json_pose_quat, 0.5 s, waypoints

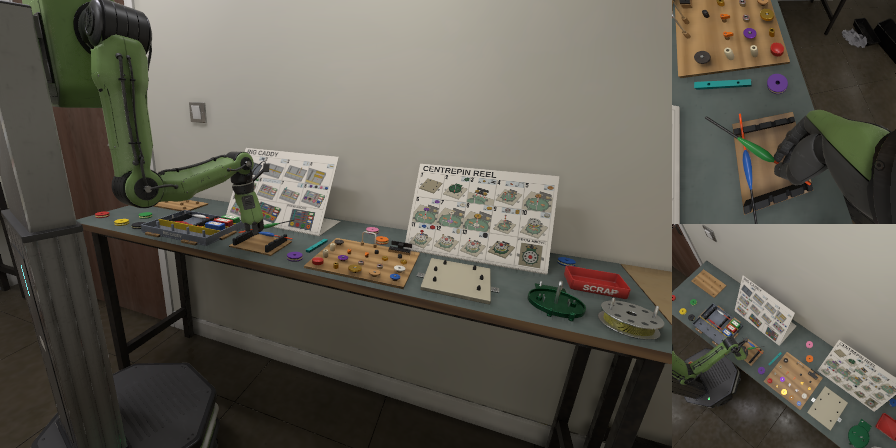R 390 -192 63, 38 46 -80, -30 -76 -58, 0, tips 15 38 124, 24 53 125, 6 53 125, -10 41 60. Base. Camera -268 -1096 455, 72 62 -32, 66 -75 3
{"arm": {"position": [0.390, -0.192, 0.063], "rotation": [0.279, -0.927, 0.204, -0.142], "gripper": 0.000, "thumb": [0.015, 0.038, 0.124], "index": [0.024, 0.053, 0.125], "middle": [0.006, 0.053, 0.125], "ring": [-0.010, 0.041, 0.060]}, "base": [0.000, 0.000, 0.000]}

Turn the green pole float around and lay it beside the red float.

{"arm": {"position": [0.403, -0.205, 0.065], "rotation": [0.258, -0.959, 0.029, -0.113], "thumb": [0.016, 0.044, 0.122], "index": [0.023, 0.050, 0.124], "middle": [0.007, 0.051, 0.124]}}
